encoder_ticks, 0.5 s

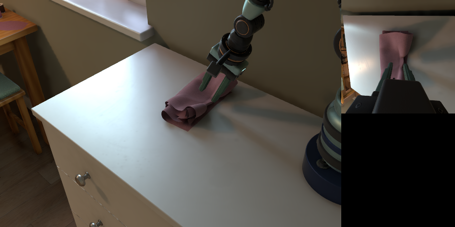R joints 43 17 144 -6 88, 258 -244 994, 30 -28 -91, -69 60 -41, 30. Camera 334 549 1573, 2 -78 -63, -100 1 -5
2542,2243,3687,1984,3046,30

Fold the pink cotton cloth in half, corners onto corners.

2572,2068,3691,2141,2998,30
